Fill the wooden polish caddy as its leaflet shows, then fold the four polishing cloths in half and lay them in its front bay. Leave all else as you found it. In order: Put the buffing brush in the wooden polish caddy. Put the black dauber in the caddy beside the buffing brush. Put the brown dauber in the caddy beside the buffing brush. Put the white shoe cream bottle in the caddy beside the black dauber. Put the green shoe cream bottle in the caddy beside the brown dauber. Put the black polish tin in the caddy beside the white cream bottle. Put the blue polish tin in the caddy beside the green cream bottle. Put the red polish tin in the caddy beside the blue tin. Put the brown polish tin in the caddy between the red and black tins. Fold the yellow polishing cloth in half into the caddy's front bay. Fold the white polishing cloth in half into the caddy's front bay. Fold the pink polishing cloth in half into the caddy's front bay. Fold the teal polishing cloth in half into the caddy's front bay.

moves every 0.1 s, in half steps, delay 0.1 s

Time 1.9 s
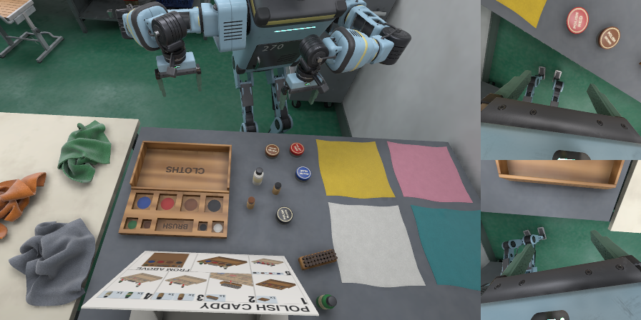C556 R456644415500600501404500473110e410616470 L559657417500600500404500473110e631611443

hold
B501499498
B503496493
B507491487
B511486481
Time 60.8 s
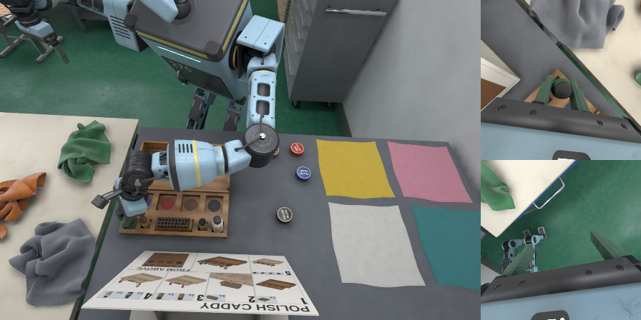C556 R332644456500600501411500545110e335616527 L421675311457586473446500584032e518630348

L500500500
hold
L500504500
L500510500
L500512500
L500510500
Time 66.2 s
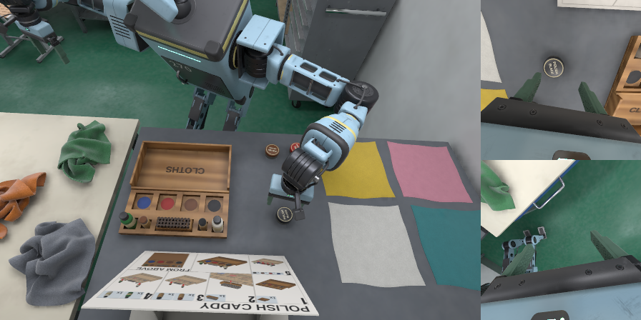C556 R332644456500600500411500545110e335616527 L542674322499600500402499521074e590620383

L515530492
L505514497
hold
hold
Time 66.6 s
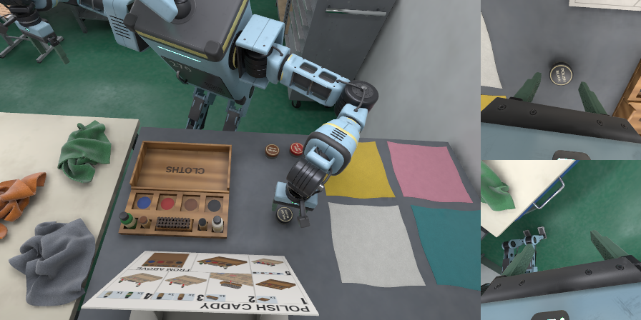C556 R332644456500600500411500545110e335616527 L544678321500600500402500521074e590620383

L498506499
L498512499500500500497
L498522499
L498530499
L498534499
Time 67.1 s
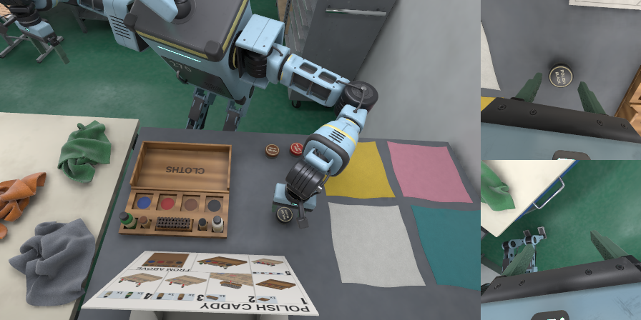C556 R332644456500600501411500545110e335616527 L544681321500600500402500521071e590621383

L500532500500500500497
L500524500
L500514500
L500506500
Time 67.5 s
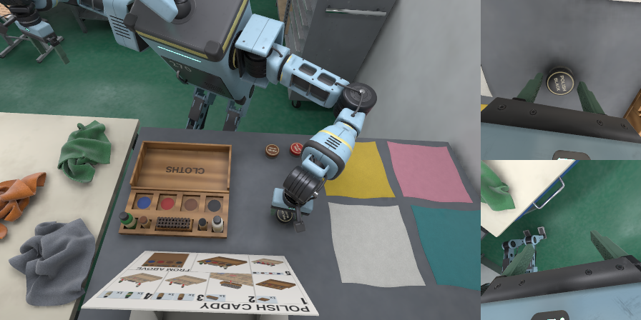C556 R332644456500600501411500545110e335616527 L544687321500600500402500521068e589622382

L500502500
hold
hold
L500500500500500500496
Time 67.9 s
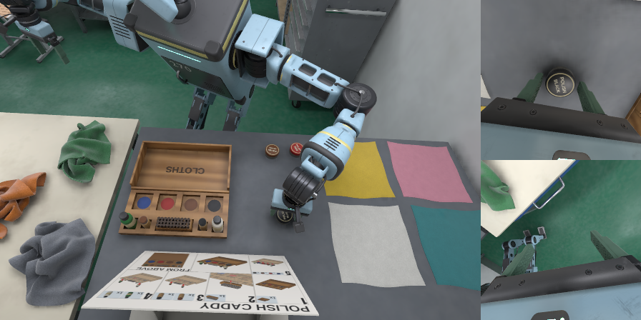C556 R332644456500600501411500545110e335616527 L544688321500600500402500521068e589622382

hold
L500500500500500500496
hold
L500500500500500500496
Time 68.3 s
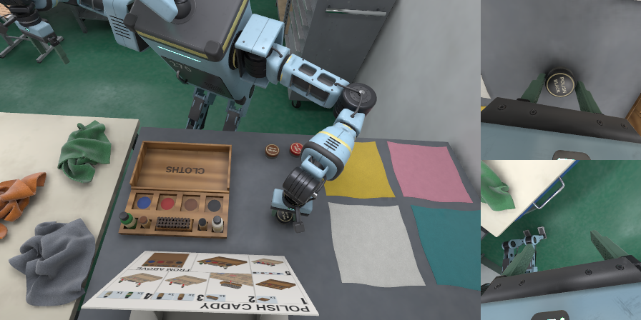C556 R332644456500600501411500545110e335616527 L544688321500600500402500521060e589622382

hold
L500500500500500500496
hold
L500500500500500500496
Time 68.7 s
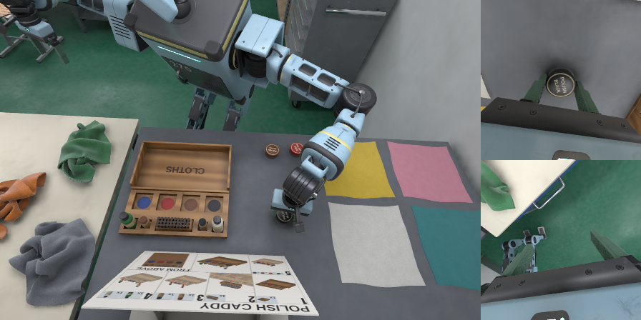C556 R332644456500600501411500545110e335616527 L544688321500600500402500521054e589622382

hold
L500500500500500500496
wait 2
L500488500
L497474501
L493454502
L486440504
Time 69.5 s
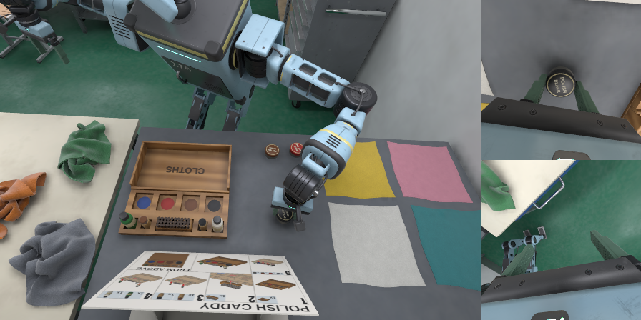C556 R332644456500600501411500545110e335616527 L543682321500600500402500521054e589621383

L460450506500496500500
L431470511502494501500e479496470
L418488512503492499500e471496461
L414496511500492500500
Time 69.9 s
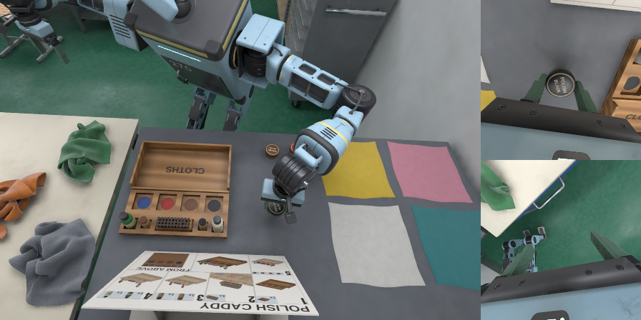C556 R332644456500600500411500545110e335616528 L530675323500600500401500517054e585620377

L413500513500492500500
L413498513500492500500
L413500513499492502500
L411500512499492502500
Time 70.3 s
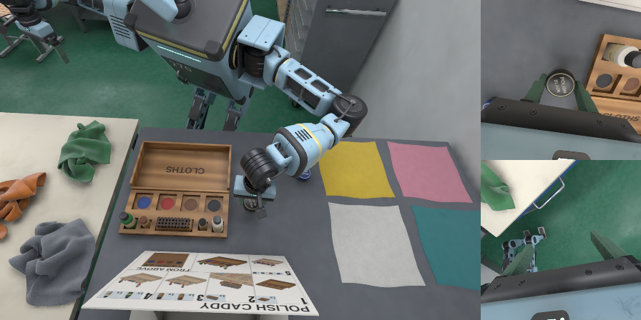C556 R332644456500600501411500545110e335616527 L511675326500600500401500510053e576622368

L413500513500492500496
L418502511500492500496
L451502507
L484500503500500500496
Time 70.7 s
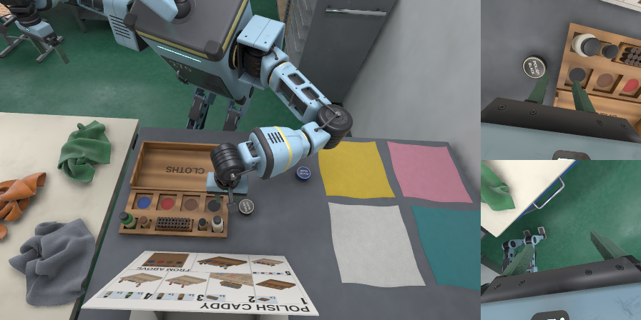C556 R332644456500600501411500545110e335616527 L495675328500600500400500505046e566623360

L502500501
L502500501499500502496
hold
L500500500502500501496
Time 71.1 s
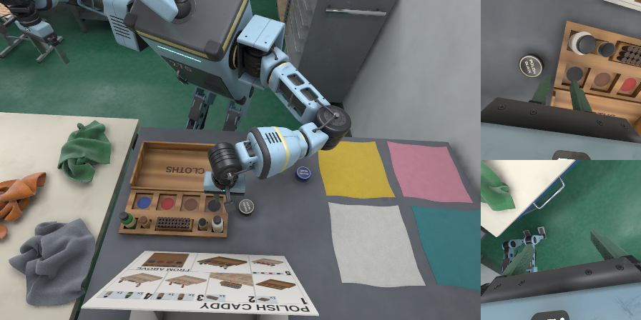C556 R332644456500600501411500545110e335616527 L495675328500600500400500505038e566623360

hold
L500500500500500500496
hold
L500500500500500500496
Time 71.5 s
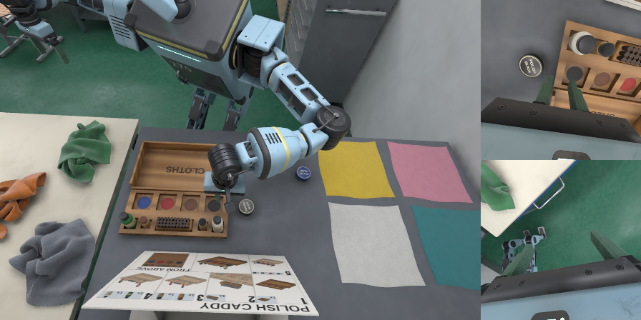C556 R332644456500600501411500545110e335616527 L495675328500600500400500505030e566624360

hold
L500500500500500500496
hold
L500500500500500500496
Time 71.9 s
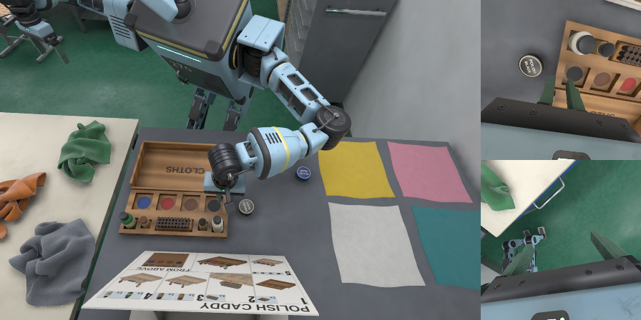C556 R332644456500600501411500545110e335616527 L495675328500600500400500505022e566624360

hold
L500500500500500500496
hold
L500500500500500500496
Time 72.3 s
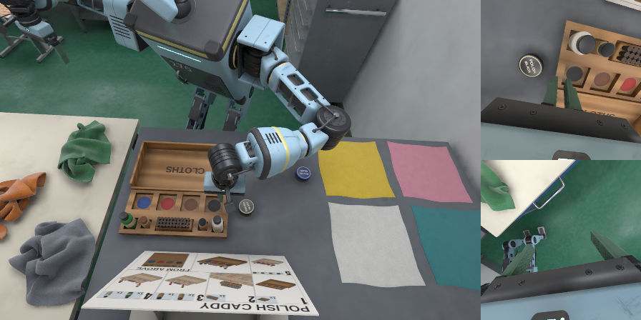C556 R332644456500600501411500545110e335616527 L495675328500600500400500505014e566624360

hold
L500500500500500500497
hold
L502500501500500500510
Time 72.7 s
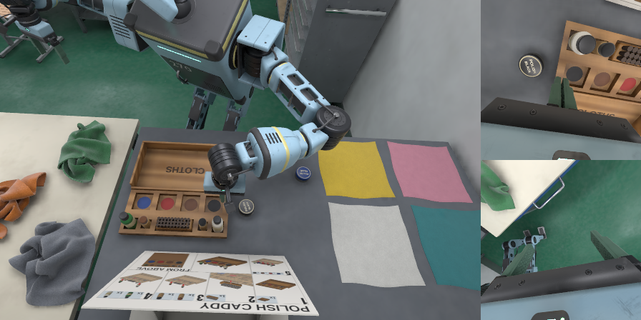C556 R332644456500600501411500545110e335616527 L495675328500600500400500505003e566624360

L506500500
L515500499500500500540
L530500498
L540500499500500500540
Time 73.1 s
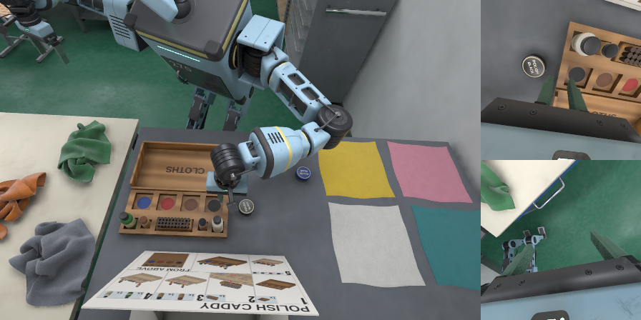C556 R332644456500600501411500545110e335616527 L499675328500600500400500505041e569623362

L545504498500498500529
L547508497500498500516
L544510496500498500500
L537512498
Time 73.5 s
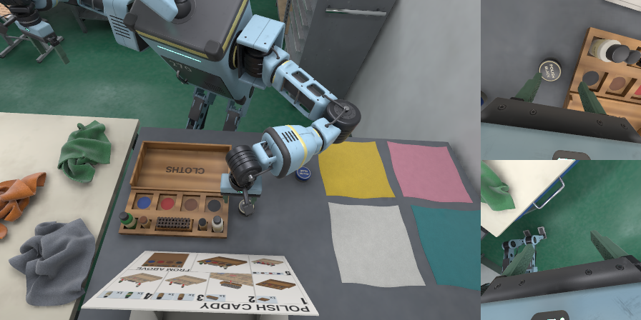C556 R332644456500600500411500545110e335616527 L509676328500600500400500504072e575623367

L526510498
L515506499501498498500
L506502500
L502500501
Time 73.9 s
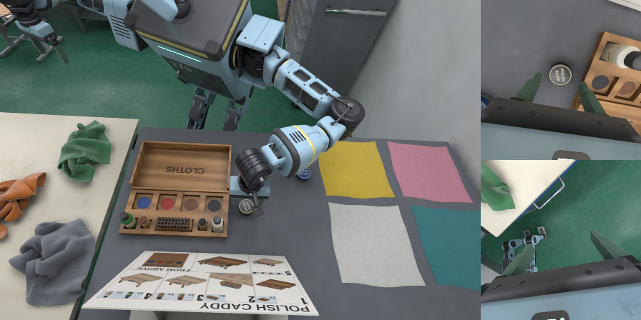C556 R332644456500600501411500545110e335616527 L513678327500600500400500503072e578623369

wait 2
L500504500
L500510500
L500518500
L500524500500500500497
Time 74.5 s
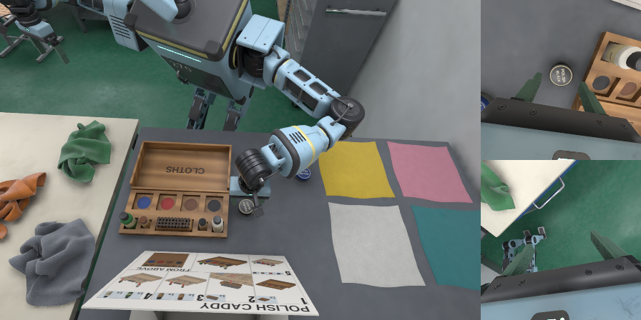C556 R332644456500600501411500545110e335616527 L513679327500600500400500503072e578624369

L500530500
L500530500
L498530499
L500526500
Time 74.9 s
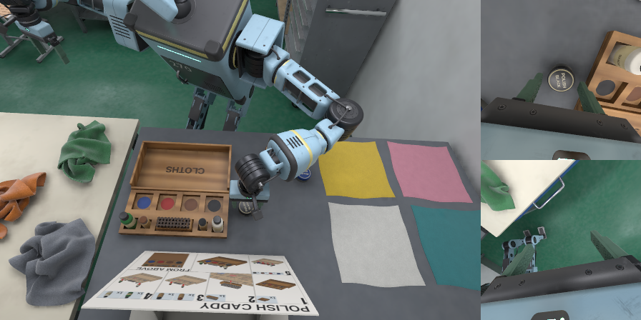C556 R332644456500600501411500545110e335616527 L513685327500600501400500503069e577625369

L500520500497500501500
L500512500
L500506500500500500500
hold
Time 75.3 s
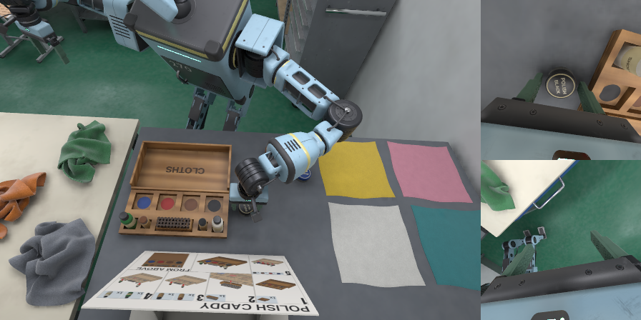C556 R332644456500600500411500545110e335616527 L513689327500600500400500503069e577626369

hold
hold
L500498500500500500492
hold
L500500500500500500492
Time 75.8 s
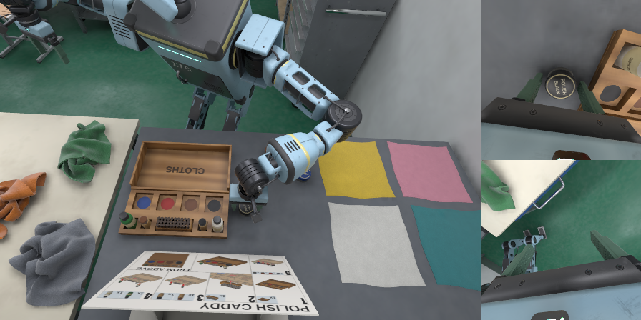C556 R332644456500600501411500545110e335616527 L513689327500600500400500503061e577626369

L500500500500500500492
L500500500500500500492
hold
hold
L500500500500500500492
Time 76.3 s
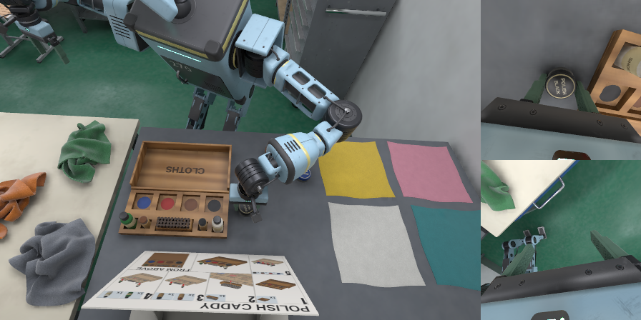C556 R332644456500600501411500545110e335616527 L513689327500600500400500503054e577626369

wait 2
L500494500
L500486500
L500470500
L497460501
L487458502e496486494
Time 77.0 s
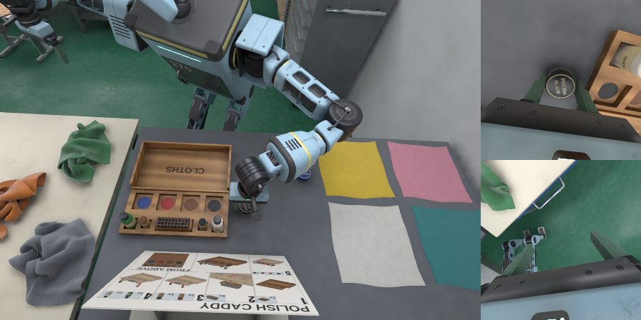C556 R332644456500600501411500545110e335616527 L513685327500600500400500503054e578625369

L473466504e482486484
L458480505
L450492504
L446498505
